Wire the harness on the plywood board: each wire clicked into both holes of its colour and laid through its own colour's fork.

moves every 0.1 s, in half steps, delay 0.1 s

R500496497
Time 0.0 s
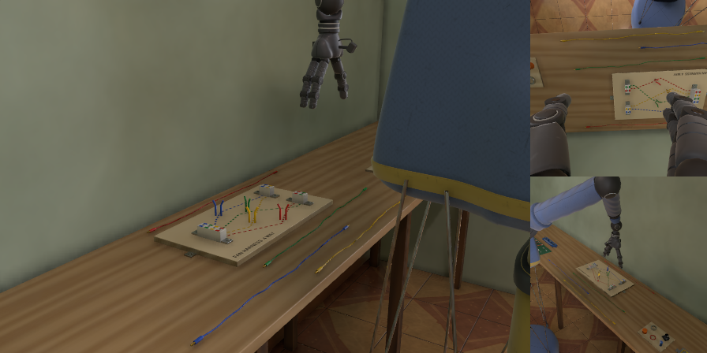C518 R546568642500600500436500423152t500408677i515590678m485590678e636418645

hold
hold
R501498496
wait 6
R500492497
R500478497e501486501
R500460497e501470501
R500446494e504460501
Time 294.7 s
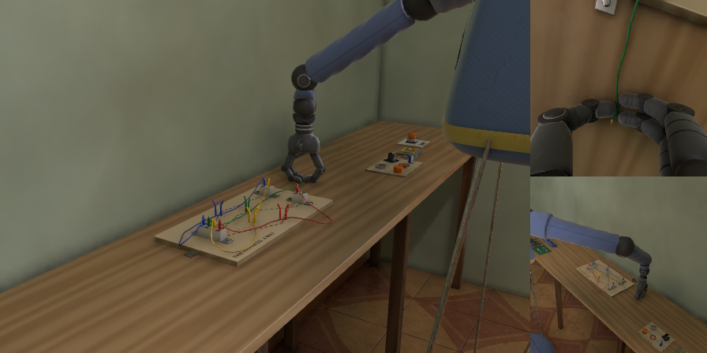C518 R534652700500600500407499536002t500485658i515509660m485510660e618500668

Rt500504500
Rt500499500i500495500m500500501
R503502495t500501500i500499500m500499500
R503496495t500502499i500498499m500498499
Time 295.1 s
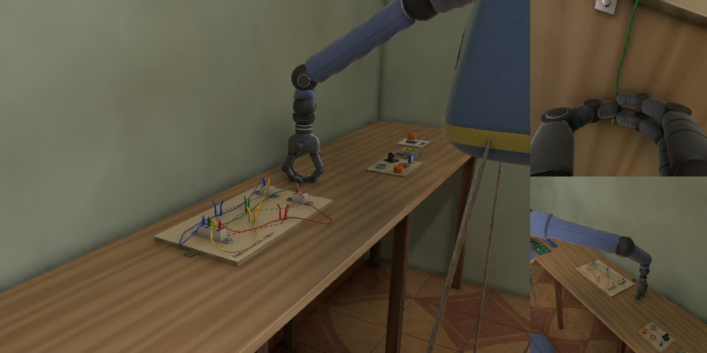C518 R534651700499600500407499537000t500487658i515506660m485508660e618500668

R504488496t500503499
R503474497i500498499m500497499
R502462496t500504498
R502452496i500497498m500496498
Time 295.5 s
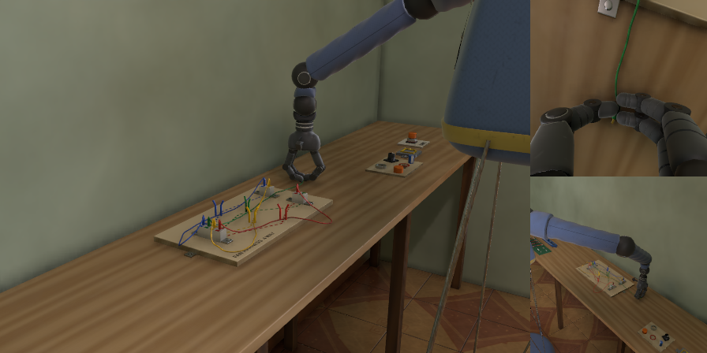C518 R535649700500600500407500536000t500488658i515506660m485508660e619499668

R502450496t500505497
R500464497i500497498
hold
hold
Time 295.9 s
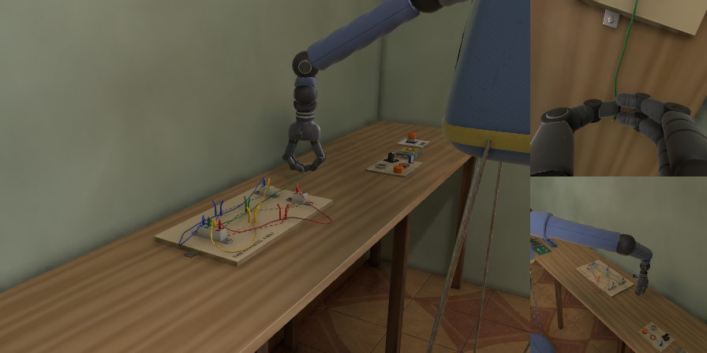C518 R535641700500600500407499536000t500488658i515506659m485508660e622495670

hold
R500496497
hold
hold
R509482474496506511500e541494507
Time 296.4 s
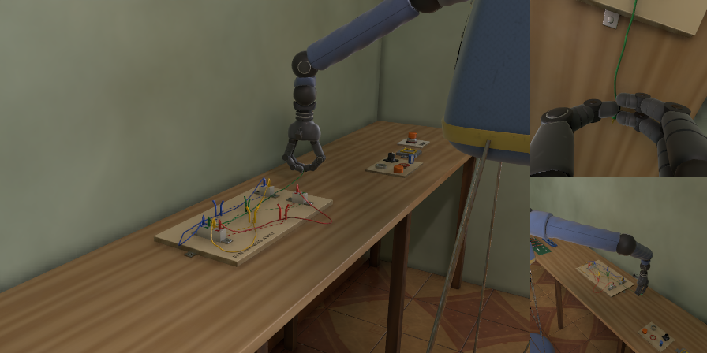C518 R535641700500600500407500536000t500488658i515506659m485508660e622495670

R514468450491512524500e587484514
R522460438488516535500e627484513
R519458435485520540500
R521462436483522547500
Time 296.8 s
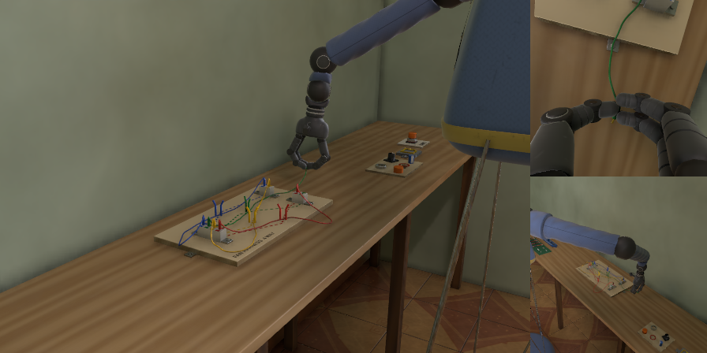C518 R537636690482598495412486545000t500488658i515505659m485508660e638491672

R519464437480522553500
R519464440480524555500
R518464442478526557500
R516466440479526558500
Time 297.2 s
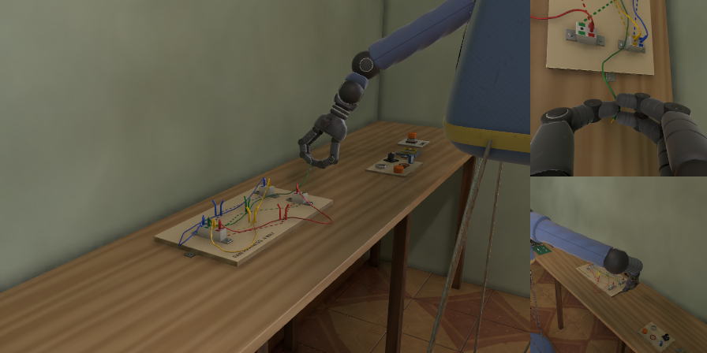C518 R539628678448585489430465562000t500488658i515505659m485508660e670493669

R518468439479526558500
R515472439481526557500
R510474435482526556500e536528484
R499482429482528556500
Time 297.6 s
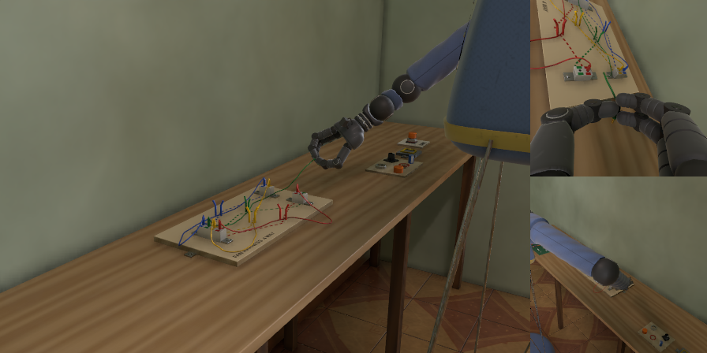C518 R541622665419558492459453578000t500488658i515505659m485508660e691496664

R489492424481530554500
R480504417481530551500
R468512416483530547500
R465518421485528540500e425628481
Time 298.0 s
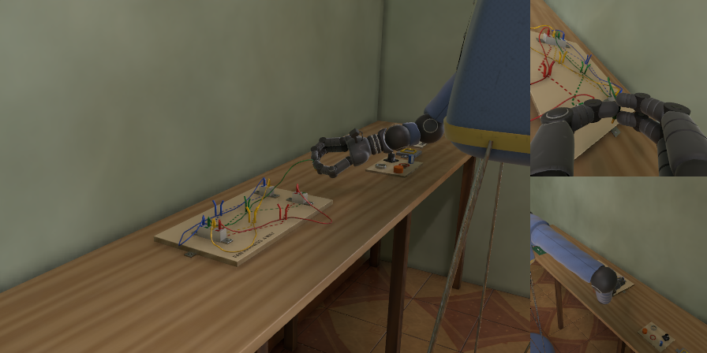C518 R538620650404526505492455589000t500488658i515505659m485508660e688509662

R467520433488522529500
R476512452493514519500
R489506472
hold
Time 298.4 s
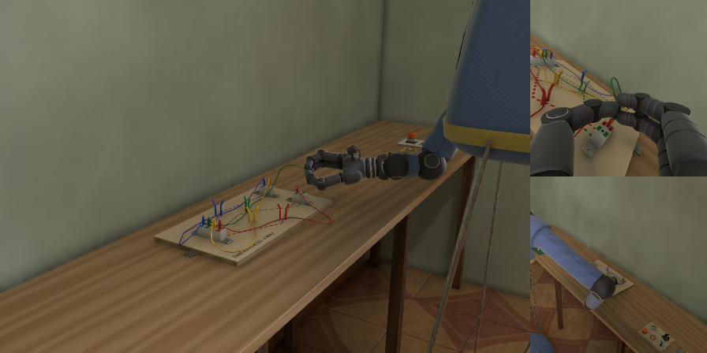C518 R532624639402510516511462592000t500488658i515505659m485508660e676530658

R500498497500502503500
hold
hold
hold
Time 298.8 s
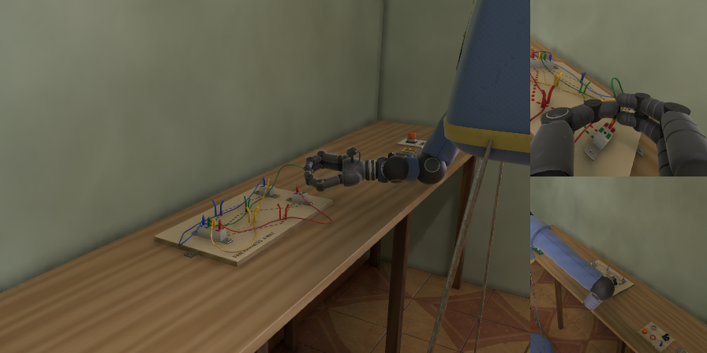C518 R532624639402508517513462592000t500488658i515505659m485508660e675532657

hold
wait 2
R501500501490488501500
R501506504480480502500
R502520506483484502500
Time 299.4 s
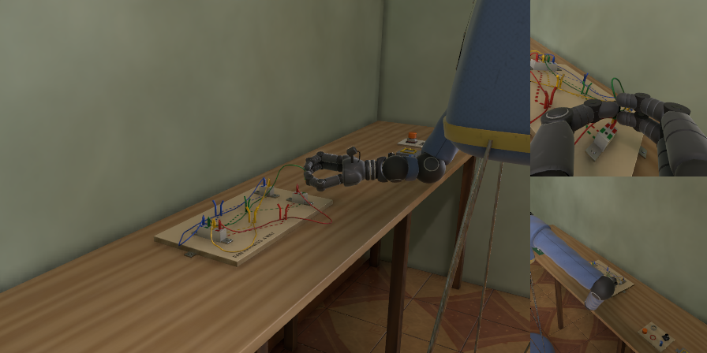C518 R531624639401508512508466594000t500488658i515505659m485508660e675532658

R503530500
R500520497
hold
R500498497
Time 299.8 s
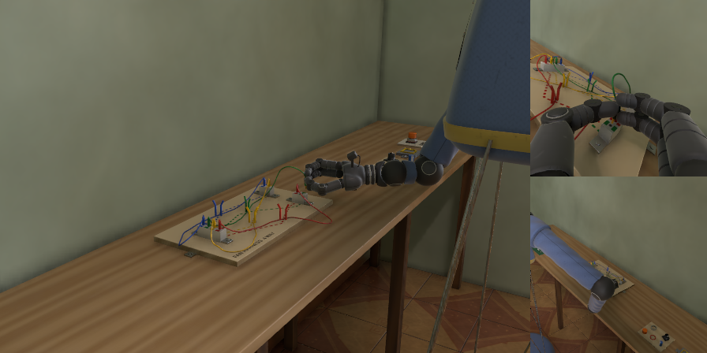C518 R532629639401508506504472596000t500488658i515505659m485508660e675533657

hold
hold
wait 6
R497504497
R493512498
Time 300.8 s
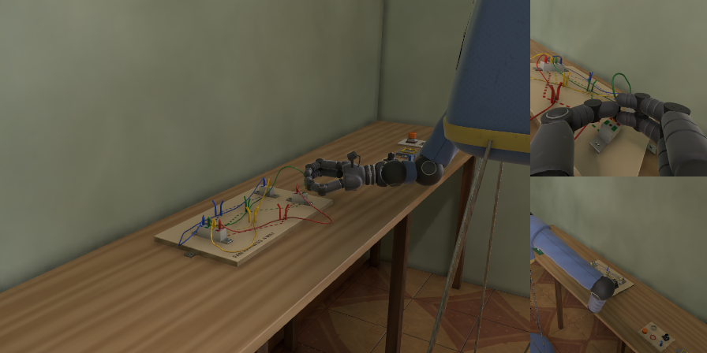C518 R532629639401508506504472596000t500488658i515505659m485508660e675533657

R493514498e483512499
R494510500
R494506500
R494506500
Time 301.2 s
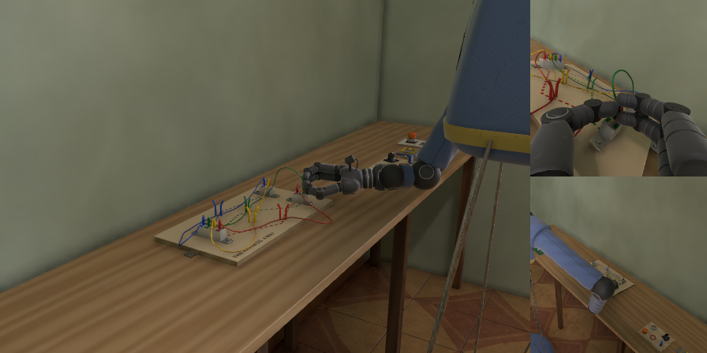C518 R530633640401508506504472596000t500488658i515505659m485508660e672535657

R494504500
R496504498
R497504497
R502504496
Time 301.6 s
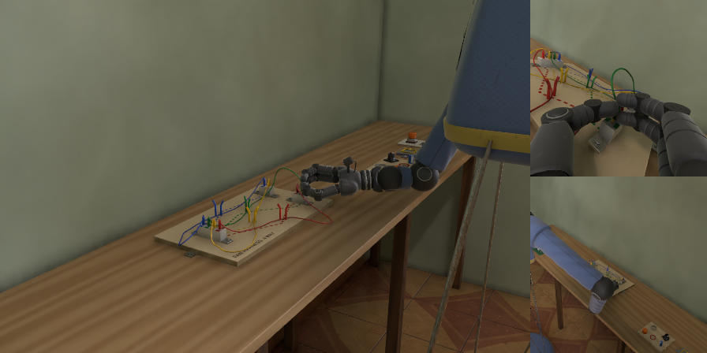C518 R529634640401508506504472596000t500488658i515505659m485508660e671536657

R507506496
R513508497
R510508496
R506508498
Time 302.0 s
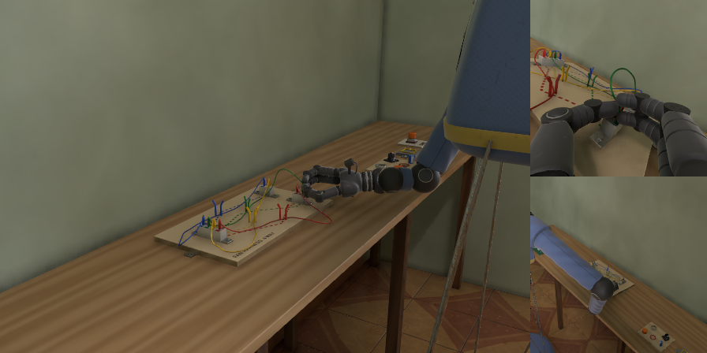C518 R530635640401508506504472596000t500488658i515505659m485508660e671537656

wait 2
R503504497
hold
Rt500506497i500497499m500494497
R503506497t500510494i500493497m500491495
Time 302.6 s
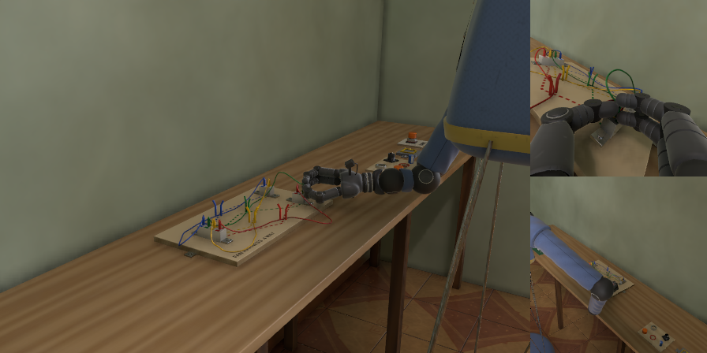C518 R530635640401508506504472596000t500488658i515505659m485508660e671537656

Rt500514491i500490495m500488493
R503510497m500487493
R503512497
R503514497t500514491
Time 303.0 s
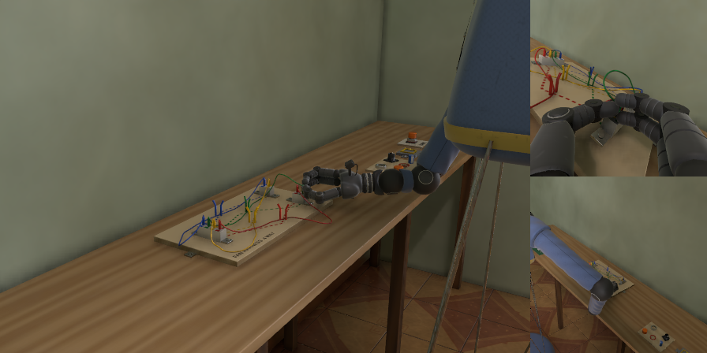C518 R530636640401508506504472596000t500489659i515504658m485508660e671538656

R504516499i500490495
R504516499t500513491i500491495
R506516498t500510493i500493496m500489494
Rt500508495i500494498m500491496
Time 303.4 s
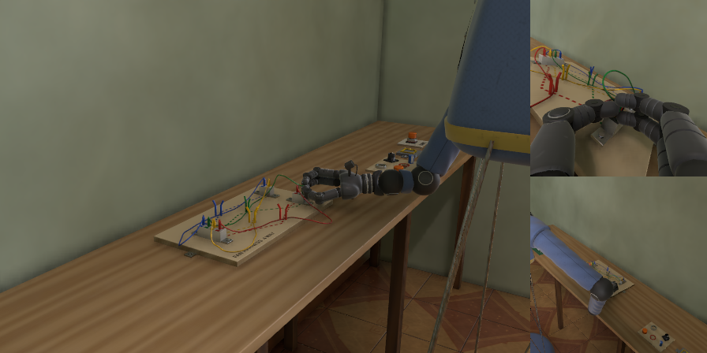C518 R530636640401508507504472596000t500490659i515504659m485508661e671538656

Rt500506496i500496498m500493496
Rt500505497i500497499m500494497
R504508499t500502498i500501500m500497498
R504502499t500496499i500508500m500504499
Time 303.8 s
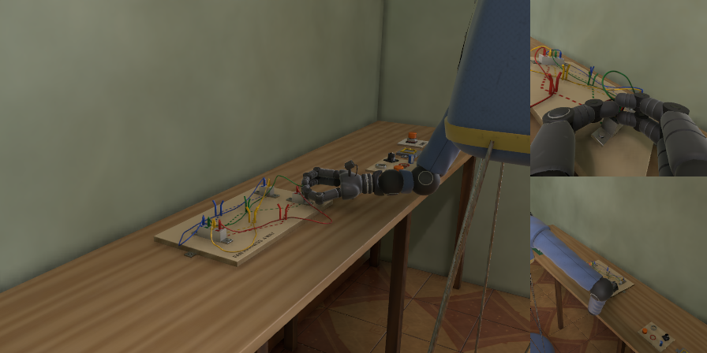C518 R530636639401508507504472596000t500489659i515504660m485508661e671538656

Rt500493499i500512500m500508499
R509500498499500499500t500493500i500512501m500509500
R523492496487502498500i500511502m500508500
R536480495476502497500i500510503m500504500e528472507
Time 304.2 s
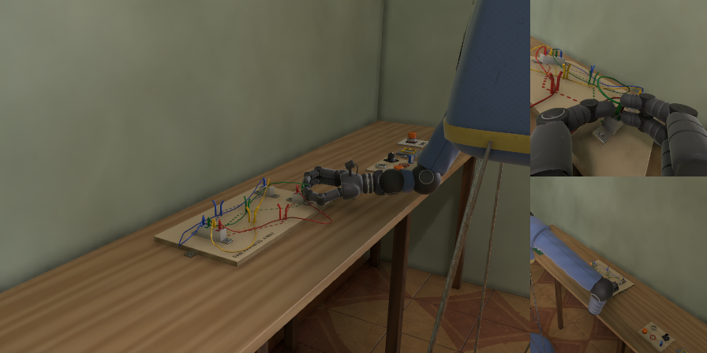C518 R531636640401509507504473596009t500483659i515513658m485516660e672537656

R527458492468502497500i500503501m500501500e532456512
R506442489466504495500i500499500m500499500e530452513
R483454475479502497500e509474508
R471480464492500499500
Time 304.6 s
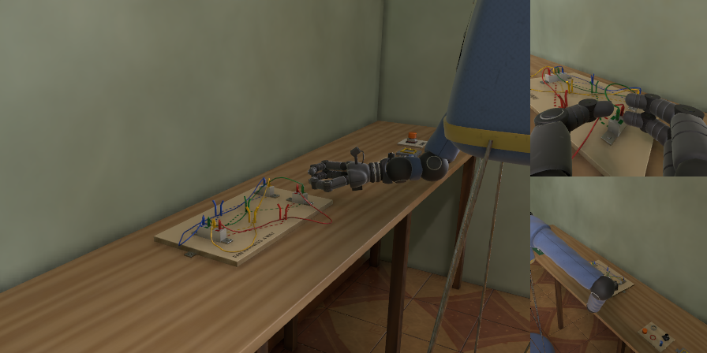C518 R535628638401514507506495600014t500481659i515518660m485518660e678529658

R461494468
R460498479
R474498488
hold
